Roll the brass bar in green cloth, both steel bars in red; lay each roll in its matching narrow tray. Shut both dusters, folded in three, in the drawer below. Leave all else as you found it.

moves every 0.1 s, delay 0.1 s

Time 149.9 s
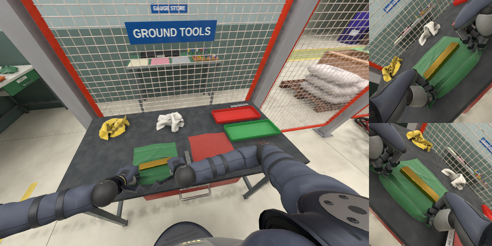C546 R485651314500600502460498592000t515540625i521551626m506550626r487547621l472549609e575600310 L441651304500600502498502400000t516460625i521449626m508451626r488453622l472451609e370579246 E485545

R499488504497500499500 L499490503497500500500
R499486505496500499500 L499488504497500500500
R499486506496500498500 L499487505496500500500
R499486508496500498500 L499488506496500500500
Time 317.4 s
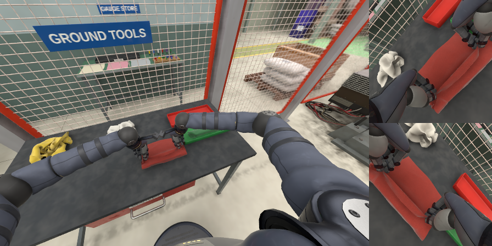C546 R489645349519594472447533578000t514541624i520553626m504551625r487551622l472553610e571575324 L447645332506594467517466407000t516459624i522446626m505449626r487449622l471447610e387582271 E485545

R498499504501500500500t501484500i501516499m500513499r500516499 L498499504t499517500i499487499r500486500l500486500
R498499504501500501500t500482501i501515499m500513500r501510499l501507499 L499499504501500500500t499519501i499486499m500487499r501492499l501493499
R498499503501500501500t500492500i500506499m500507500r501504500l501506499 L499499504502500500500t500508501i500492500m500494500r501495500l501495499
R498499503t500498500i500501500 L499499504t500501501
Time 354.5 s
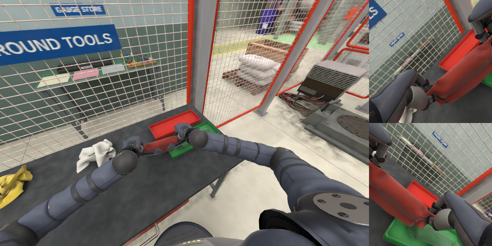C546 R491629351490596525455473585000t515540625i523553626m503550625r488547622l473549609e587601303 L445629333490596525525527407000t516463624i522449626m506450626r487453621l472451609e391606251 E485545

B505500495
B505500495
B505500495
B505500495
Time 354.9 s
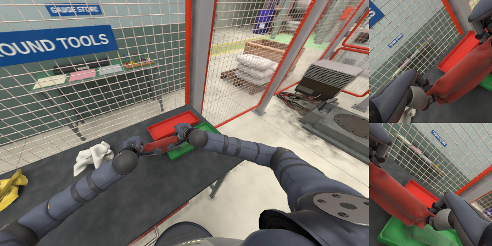C546 R491629351490596525455473585000t515540625i523553626m503550625r488547622l473549609e587601303 L445629333490596525525527407000t516463624i522449626m506450626r487453621l472451609e391606251 E485545

B504500495
B503500496
B503500496
B504500496
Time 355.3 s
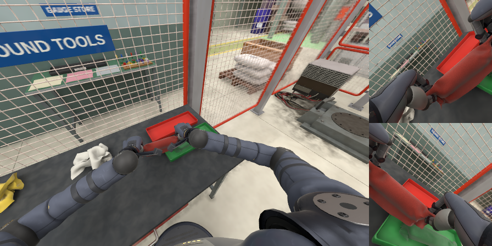C546 R491629352490596525455473585000t515540625i523553626m503550625r488547622l473549609e587601303 L445629333490596525525527407000t516463624i522449626m506450626r487453621l472451609e391606251 E485545

B503500497
B502500498
B502500498
hold
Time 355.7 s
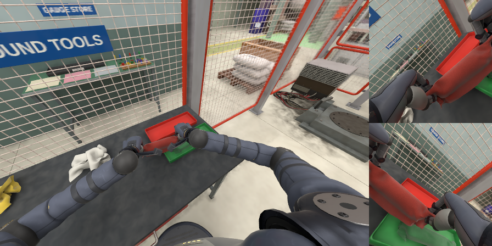C546 R491629351490596525455473585000t515540625i523553626m503550625r488547622l473549609e587601303 L445629333490596525525527407000t516463624i522449626m506450626r487453621l472451609e391606251 E485545

B501500499
hold
B501500499
B503500497
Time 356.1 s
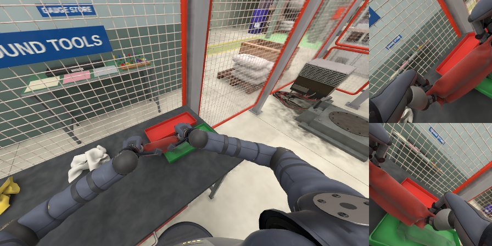C546 R491629351490596525455473585000t515540625i523553626m503550625r488547622l473549609e587601303 L445629333490596525525527407000t516463624i522449626m506450626r487453621l472451609e391606251 E485545

B504500495
B503500496
hold
hold
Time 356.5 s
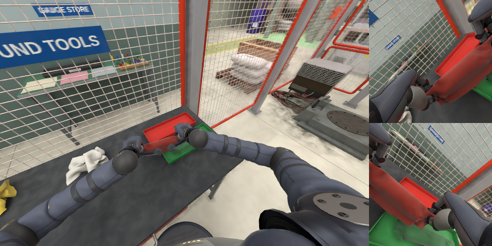C546 R491629351490596525455473585000t515540625i523553626m503550625r488547622l473549609e587601303 L445629333490596525525527407000t516463624i522449626m506450626r487453621l472451609e391606251 E485545

hold
R500499499 L500499499
hold
hold
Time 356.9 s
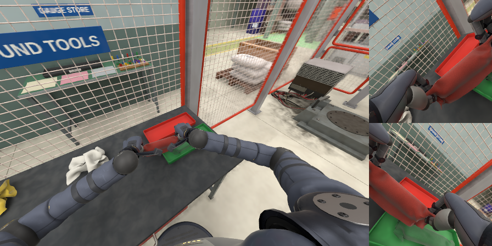C546 R491629351490596525455473585000t515540625i523553626m503550625r488547622l473549609e587601303 L445629333490596525525527407000t516463624i522449626m506450626r487453621l472451609e391607251 E485545

hold
hold
hold
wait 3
R501498508501499501500 L501498505501499501500
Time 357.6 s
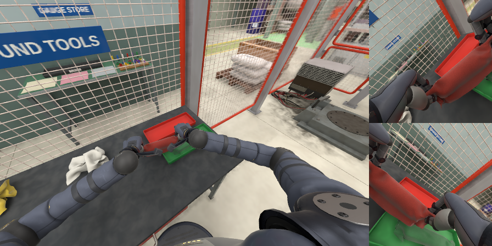C546 R491629351490596526455473585000t515540625i523553626m503550625r488547622l473549609e587601303 L445629333490596525525527407000t516463624i522449626m506450626r487453621l472451609e391607251 E485545

R502498517503498501500 L502498513503498501500
R503498524504498502500 L504499519504498502500
R503498528505497503500 L504499522505497503500
R502498529506497503500 L504498522506497502500
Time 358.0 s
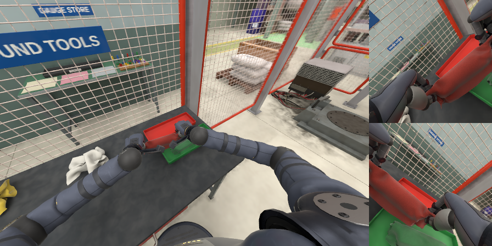C546 R492629360487595529453468582000t515540625i523553626m503550625r488547622l473549609e588600304 L446629339487595529527531409000t516463624i522449626m506450626r487453621l472451609e396608256 E485545

R502497528506497503500 L504498521506497502500
R502497527505496503500 L504498521505497503500
R502498527505496502500 L504498521505497503500e512499514
R502498527506497503500 L503499521506497502500e511498513
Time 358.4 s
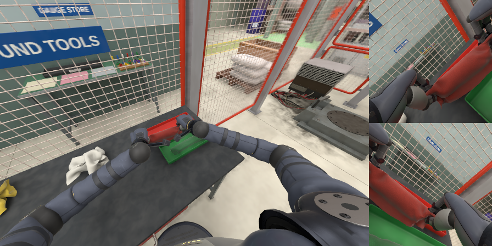C546 R492629372482592535450460577000t515540625i523553626m503550625r488547622l473549609e588598305 L448629350482592535530539413000t516463624i522449626m506450626r487453621l472451609e402608262 E485545

R501497526506497503500 L503498521506497502500
R501497525506497503500 L502498519506497502500
R501498524506497503500e497495506 L502498519506497503500
R501498523505497503500e496495506 L502499519505497503500
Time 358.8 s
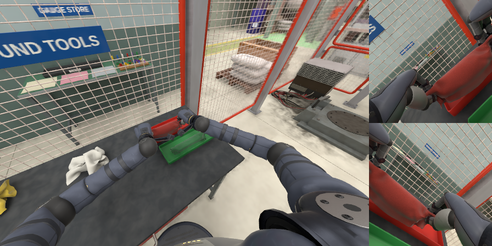C546 R492629384476588541449453571000t515540625i523553626m503550625r488547622l473549609e586597307 L448629359477588541533547418000t516463624i522449626m506450626r487453621l472451609e407608266 E485545

R501498524504498502500e494497505 L502499519504498502500
R500499523504498502500e492498505 L502500518504498502500
R500499522505498503500e492498505 L501500517505498502500
R500500521504498503500e491499505 L501500517504498503500
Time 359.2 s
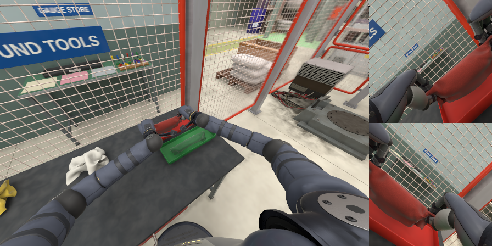C546 R492630394472584546448447567000t515540625i523553626m503550625r488547622l473549609e583596309 L449630368472585545534553422000t516463624i522449626m506450626r487453621l472451609e413607271 E485545

R501501521504498502500e490499506 L501501517504498503500
R500501521504499502500e489499506 L501502517504498502500
R500501520504499503500 L501502517504499502500
R500501519504498503500 L500502516504499502500
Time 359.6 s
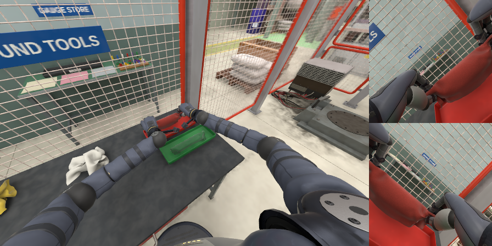C546 R491631404468581549448442562000t515540625i523553626m503550625r488547622l473549609e577596312 L449631376468581549534558426000t516463624i522449626m506450626r487453621l472451609e418606275 E485545

R500501518504498502500 L499503514504498502500
R499501515504499502500 L500502512504498502500
R500500511503499502500 L500501509503499502500
hold
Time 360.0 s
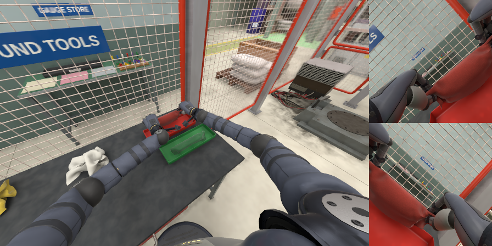C546 R490633411464577552449437558000t515540625i523553626m503550625r488547622l473549609e572595314 L449632383465578552534562430000t516463624i522449626m506450626r487453621l472451609e424605278 E485545

R501497501
hold
hold
hold
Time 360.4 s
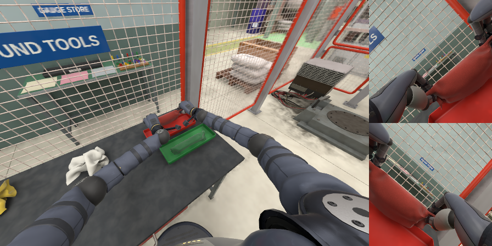C546 R490633412463577552448436557000t515540625i523553626m503550625r488547622l473549609e572595314 L449633384464577552534563430000t516463624i522449626m506450626r487453621l472451609e424605278 E485545

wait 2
R500499500 L499500500
R499502501 L498503501
R499504502 L498504501
R500504502499500499500 L498505500499500499500
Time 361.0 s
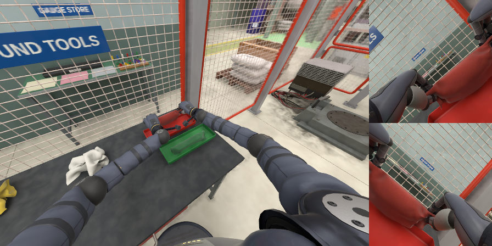C546 R490634413464577553449436557000t515540625i523553626m503550625r488547622l473549609e571596314 L449633384464577552534563430000t516463624i522449626m506450626r487453621l472451609e424605278 E485545

R501504500 L499505499
R501503499499500499500 L500504498499500499500
R503503497498500499500 L502504496498500499500
R504502496498500499500 L503504495498500498500
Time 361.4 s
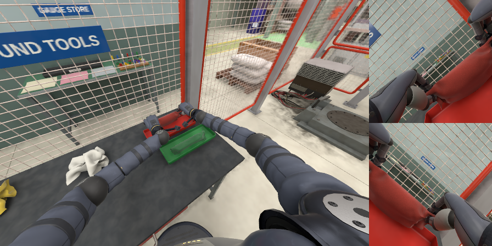C546 R490637413465579551447438559000t515540625i523553626m503550625r488547622l473549609e570595315 L449637384465579551535561429000t516463624i522449626m506450626r487453621l472451609e425606278 E485545

R504502495498500498500 L503503494498500498500
R504501494497500498500 L503502494497500498500
R504500494496500498500 L502502493496500498500e496498500
R505501494496500497500 L503502493496500497500
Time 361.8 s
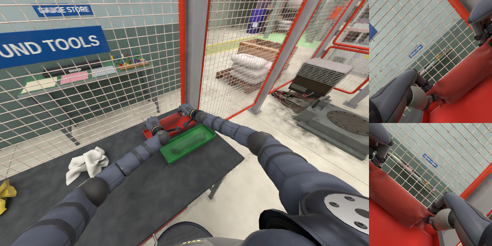C546 R491639411467582547446443561000t515540625i523553626m503550625r488547622l473549609e572592316 L450639382468582547537557426000t516463624i522449626m506450626r487453621l472451609e425606277 E485545

R504501495496500497500 L503501494496500497500
R504502495496500497500 L503502494496500497500
R504500495495500496500 L503501494495500497500
R504501494494500496500 L503502494495500496500
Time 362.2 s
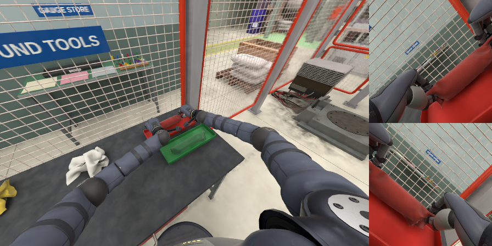C546 R493641409470585543444448564000t515540625i523553626m503550625r488547622l473549609e573589318 L452641380471586542539551423000t516463624i522449626m506450626r487453621l472451609e425606277 E485545

R504501495494500496500 L503502494495501496500
R504502495494500496500 L503502494494500496500
R504501496493500495500 L502502496493500495500
R504502496492500494500 L502502496492500495500
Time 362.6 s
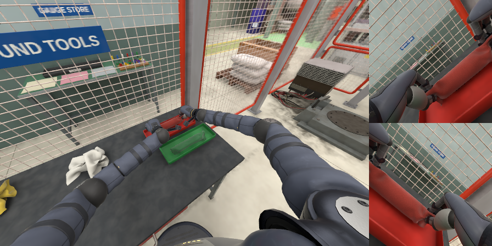C546 R494643406476591534440459569000t515540625i523553626m503550625r488547622l473549609e573578323 L453643378477592533542540419000t516463624i522449626m506450626r487453621l472451609e425606277 E485545

R503502496491500494500 L502502496492500494500
R502503496491500494500 L502503496492500494500
R503501497493500495500 L501502497493500495500
R503500498494501495500e480473507 L501501497494500496500
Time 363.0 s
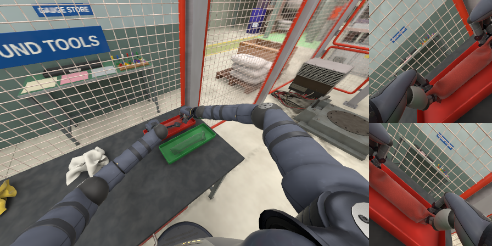C546 R495645404484596521437474573000t515540625i523553626m503550625r488547622l473549609e565563328 L455645376486597521545526415000t516463624i522449626m506450626r487453621l472451609e426605278 E485545

R503499498495501496500 L501500497495500497500
R503499499494500496500 L501500498494500496500
R502501499492500494500 L501501498492500495500
R502503497492500494500 L501502498492500495500
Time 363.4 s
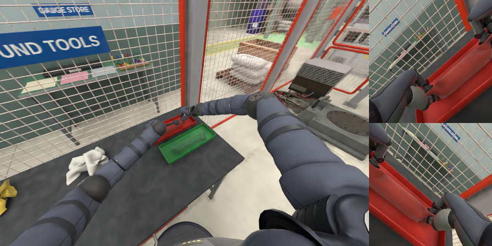C546 R497646404491599513436485576000t515540625i523553626m503550625r488547622l473549609e561561329 L455647375492599512546514413000t516463624i522449626m506450626r487453621l472451609e427604280 E485545

R501503497494500496500 L501502498494500495500
R500502497496500498500 L500501498496500497500
R500500498498499499500 L500500498
hold
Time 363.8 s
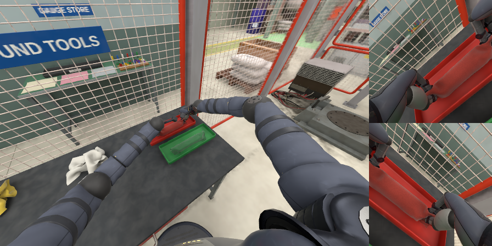C546 R497647403497600505436494576000t515540625i523553626m503550625r488547622l473549609e560563329 L456647375497600504547505412000t516463624i522449626m506450626r487453621l472451609e427603281 E485545

hold
hold
hold
R500501500 L500501500
R499502500 L499502501
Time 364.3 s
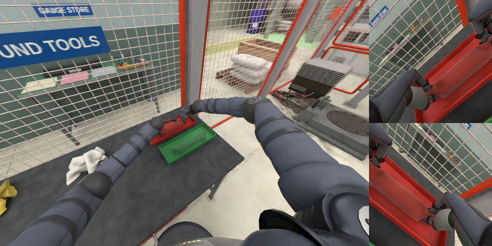C546 R497648403497600505435494576000t515540625i523553626m503550625r488547622l473549609e560564329 L456648375497600504547505412000t516463624i522449626m506450626r487453621l472451609e427603281 E485545

R499502501 L499502501
R499502501 L499502501
hold
hold
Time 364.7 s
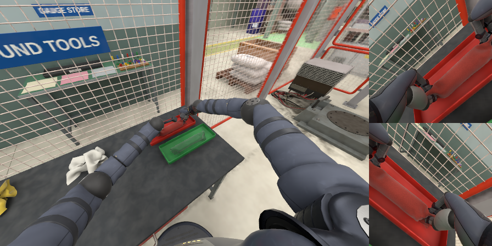C546 R497649404497600504435494576000t515540625i523553626m503550625r488547622l473549609e559565329 L455649375497600504547505412000t516463624i522449626m506450626r487453621l472451609e428603281 E485545

hold
R500501500t504533483i496479490m502493496r500502500l499502500 L500501500t503469485i497519491m499509495r500498501l499498501
Rt502514493i498494497m501504499r499511501l498508501 Lt501486494i499502499m499497498r500492501l498492501
Rt500491499i499511499m501515501r499523502l498518501 Lt499506499i499488500m499484499r500482501l499482501
Rt500483500i498516499m500519501r500517500l500520500 Lt499514500i500482500m500480499r499480500l500479500
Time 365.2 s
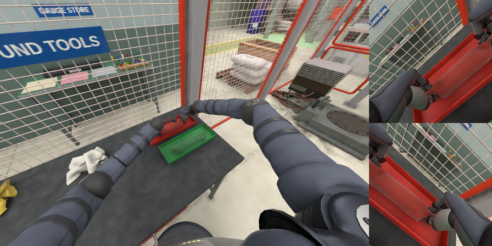C546 R497649404497600505435494576000t515540624i522555626m504555625r487557623l471557610e559566329 L455649375497600504547505412001t516462623i522446626m504445625r487445622l471444610e428603281 E485545

Rt500480500i498518498m500518500r501509499l501513499 Lt499518501i499482500m500482500r501485500l501485499
Rt500486501i499511500m500509500r501506498l501506499 Lt499512501i500488499m500491500r501492499l502492499
Rt500496500i500504500l501504499 Lt500504500i499496499m500498500
Ri501499500m500499500
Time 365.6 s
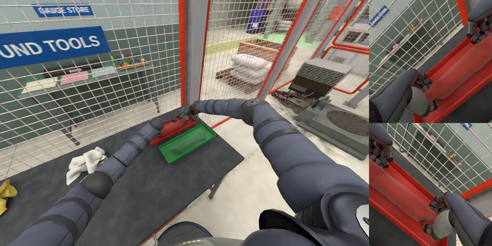C546 R497649404497600505435494576035t515522624i521572625m504571625r488570621l472571609e559566329 L455649375497600504547505412034t515478624i521429625m504429625r488430622l473428609e428603281 E485545

Rm500499500 Lt500499500i500501500l500499500
Ri500499500
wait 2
R500497500 L500497499
R500494500 L500494499
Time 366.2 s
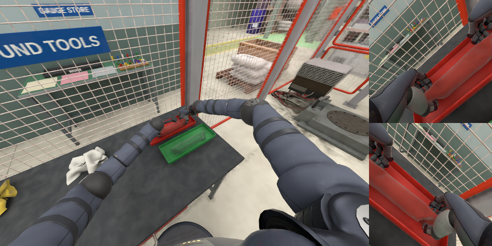C546 R497649404497600504435494576032t515523624i521570625m504570625r488571621l473573609e559566329 L455649375497600504547505412032t515477624i521430625m504430625r488430621l473427609e428603281 E485545

R501490501 L499491499
R502487501e502487502 L498487499
R502483500501500501500e506484502 L498483498502501500500e490497500
R503480499502500501500 L498481496503502501500
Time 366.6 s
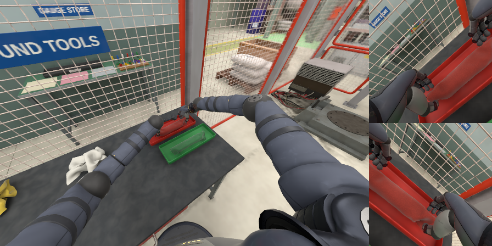C546 R497644404497600505435494576032t515523624i521570625m504570625r488571621l473573609e560562329 L455644375497600504547505412032t515477624i521430625m504430625r488430621l473427609e426603281 E485545

R506476496502499502500 L500477490505502502500
R509473493503499504500 L501474486506503503500
R510476493503499503500 L502476486505503503500
R507481494502499502500e518489496 L501481488504502502500
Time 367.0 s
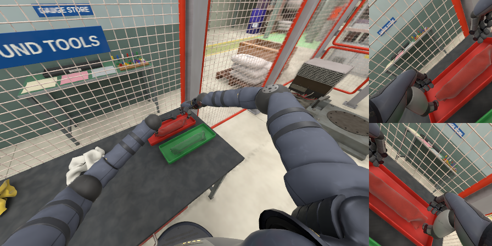C546 R501632402492599510435487575032t515523624i521570625m504570625r488571621l473573609e569551328 L455632370493599514542515411032t515477624i521430625m504430625r488430621l473427609e419603278 E485545

R504490496e513498497 L501490494
R501497499e505501499 L500498499
Re500498499
hold
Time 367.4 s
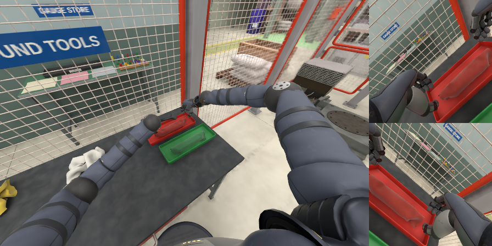C546 R502630401491599510435487574032t515523624i521570625m504570625r488571621l473573609e572550327 L455630368493599515542517411032t515477624i521430625m504430625r488430621l473427609e418604277 E485545

hold
hold
hold
R504498490501501500500e510494497 L492498491500503500500
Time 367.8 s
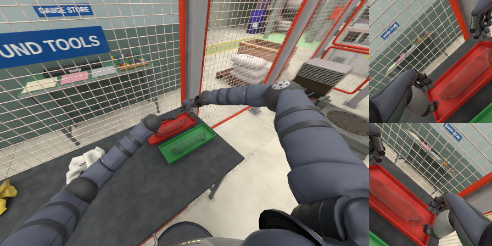C546 R502629401491599510435487574032t515523624i521570625m504570625r488571621l473573609e572550328 L455630368493599515542517411032t515477624i521430625m504430625r488430621l473427609e418604277 E485545

R508496478501502501500e522490493 L484495480501506500500
R511494468501502501500e533498489 L477494472501508500500
R513492463501503501500e538506486 L475493467500509500500
R515492463501503501500 L473493466500510501500
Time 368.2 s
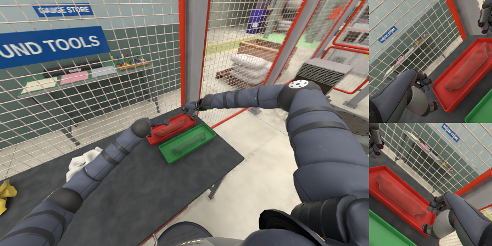C546 R506628391491599512437485576032t515523624i521570625m504570625r488571621l473573609e581548325 L448628359494598517533518407032t515477624i521430625m504430625r488430621l473427609e409605271 E485545

R515493464501503501500 L473493467501510501500e459495467
R514494463500503501500 L473493467500510500500
R513492463501502501500 L472493467500510500500
R514492462501502501500 L473493466500510500500
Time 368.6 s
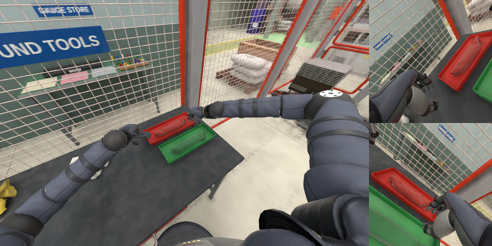C546 R513623372489598515441482579032t515523624i521570625m504570625r488571621l473573609e601552314 L434624342496598519516519403032t515477624i521430625m504430625r488430621l473427609e387602251 E485545

R515494462500503501500 L473492466500510500500
R514493463501503500500e523500480 L473492467500511500500
R513494464501502500500e521499480 L474493468501510500500
R511495470500502501500 L478495473501508499500
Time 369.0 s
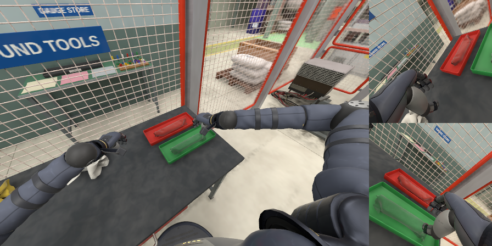C546 R519620356489598517445479581032t515523624i521570625m504570625r488571621l473573609e612553305 L422621328499598520500521402032t515477624i521430625m504430625r488430621l473427609e372592231 E485545

R509497478 L484496480500506499500
R505498489500501500500 L492498490
hold
L500501501499500500500
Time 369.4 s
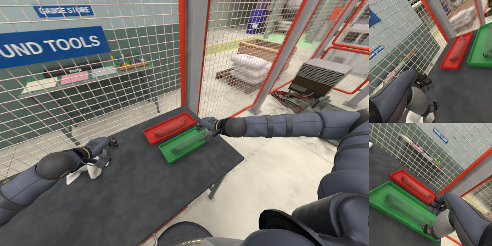C546 R522619350488598518447479582032t515523624i521570625m504570625r488571621l473573609e615554301 L418619322501598521495521402032t515477624i521430625m504430625r488430621l473427609e368586224 E485545

hold
hold
B500500499
B499500495
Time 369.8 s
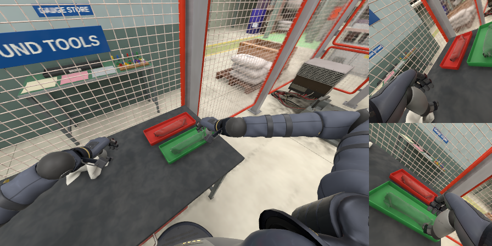C546 R522619350489598518447479582032t515523624i521570625m504570625r488571621l473573609e615553301 L418619322501598520495520402032t515477624i521430625m504430625r488430621l473427609e368585224 E485545

B497500486
B494500475
R502500499 L501499500 B492500466
B490500458
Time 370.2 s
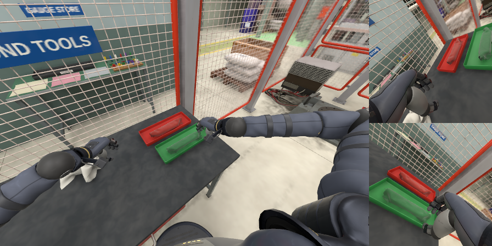C546 R522619350489598518447479582032t515523624i521570625m504570625r488571621l473573609e615553300 L418620322501598520495520402032t515477624i521430625m504430625r488430621l473427609e368586224 E485545

L502499500 B488501449
B486501441
B485501436
R501499499 B484501432
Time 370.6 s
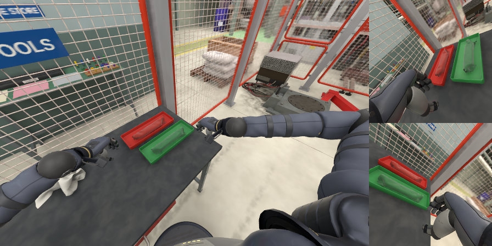C546 R522619350489598517447479582032t515523624i521570625m504570625r488571621l473573609e615553300 L418619322501598520495520402032t515477624i521430625m504430625r488430621l473427609e368586224 E485545

B482501427
B481501424
B481501422
R500500499 L500500500500501500500 B482501421
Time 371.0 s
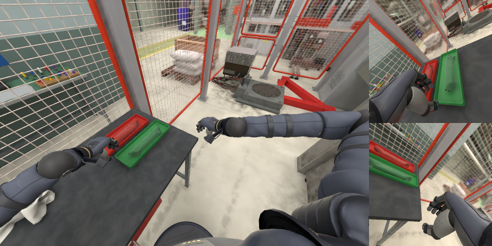C546 R522619350488598518447479582032t515523624i521570625m504570625r488571621l473573609e615553300 L418619322501598520495520402032t515477624i521430625m504430625r488430621l473427609e368586224 E485545

B482502422
B482501424
B483501429
B484501433
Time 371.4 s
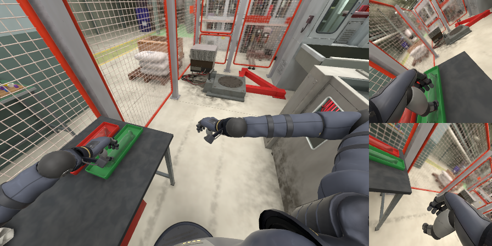C546 R522619350488598517447479582032t515523624i521570625m504570625r488571621l473573609e613554304 L418619323501598520494520402032t515477624i521430625m504430625r488430621l473427609e368586222 E485545

B485501438
B486501445
B488501453
L499500499 B491501461
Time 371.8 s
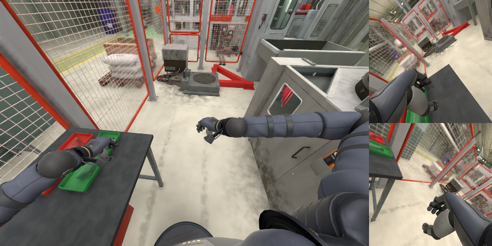C546 R522619350488598518447479582032t515523624i521570625m504570625r488571621l473573609e613554303 L418619323501598520494520402032t515477624i521430625m504430625r488430621l473427609e368586223 E485545

B493501470
R498500501 B495500480
B498500490
R498500501 L498500499500499500500 B496500497
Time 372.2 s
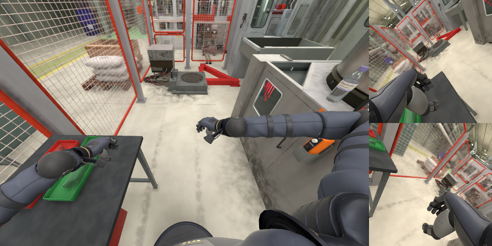C546 R522619350488598518447479582032t515523624i521570625m504570625r488571621l473573609e615554301 L418619322501598520494520402032t515477624i521430625m504430625r488430621l473427609e368586224 E485545

B484500500
B469500501
L502497495 B457500501
B450500501
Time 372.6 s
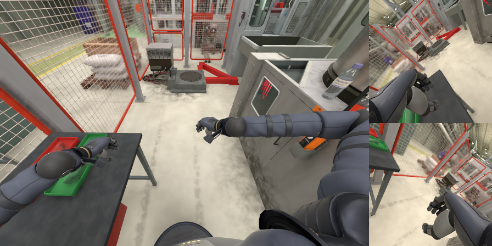C546 R522620350489598517446480582032t515523624i521570625m504570625r488571621l473573609e615553300 L418620322501598520495520402032t515477624i521430625m504430625r488430621l473427609e368585223 E485545

B449500501
B456500501
R499502503 B469500501
B484500500
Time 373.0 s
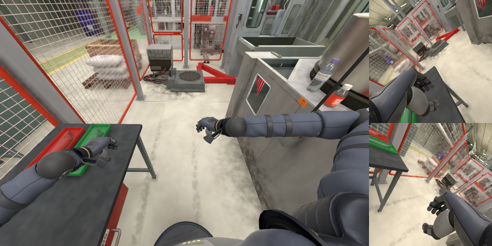C546 R521619351488598518447479582032t515523624i521570625m504570625r488571621l473573609e615554302 L418619323501598521495521402032t515477624i521430625m504430625r488430621l473427609e368586226 E485545

hold
hold
hold
hold
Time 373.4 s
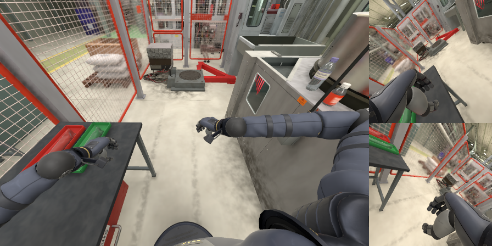C546 R522619350489598517447479582032t515523624i521570625m504570625r488571621l473573609e615553300 L418620322501598520495520402032t515477624i521430625m504430625r488430621l473427609e368585223 E485545

hold
hold
hold
hold
